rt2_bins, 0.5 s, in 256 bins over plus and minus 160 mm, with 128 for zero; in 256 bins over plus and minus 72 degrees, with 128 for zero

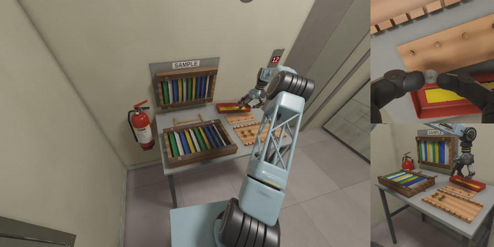R 808 -464 119, 1 -1 -100, 27 96 0, 14, tips 0 -22 158, 30 101 174, 0 16 160, -30 101 173. Base. Camera 21 191 795, 71 -10 -70, -15 -99 0

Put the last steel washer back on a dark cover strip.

0 57 193 129 129 129 50 255 128 128 128 128 128 128 128 128 128 128 128 128 128 128 128
